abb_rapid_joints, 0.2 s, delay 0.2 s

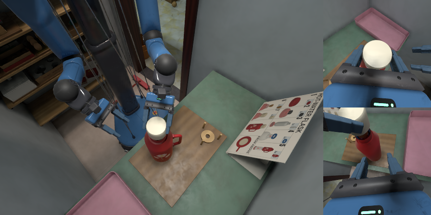R joints 17 -19 135 28 -81 144, 435 -214 310, 64 29 -71, 41 -91 0, 56. L joints -28 11 106 22 -69 155, 538 -119 337, 46 -64 -62, -81 -58 0, 74. Torso joints 830. Base. Camera 741 -228 867, -41 29 -86, 65 75 -6
T_ROB_R: MoveAbsJ [16.8,-18.7,135.2,28.2,-80.7,143.6], vmax, fine, tool0;
T_ROB_R: g_MoveTo 56.3;
T_ROB_L: MoveAbsJ [-28.3,10.7,106.0,21.9,-69.2,155.2], vmax, fine, tool0;
T_ROB_L: g_MoveTo 74.4;
Set_torso [830.5];
Set_base [0.0,0.0,0.0];

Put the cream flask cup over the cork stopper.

T_ROB_L: MoveAbsJ [-28.5,8.9,102.1,22.3,-64.1,153.1], vmax, fine, tool0;
T_ROB_L: g_MoveTo 64.4;
Set_base [0.0,-0.1,0.0];
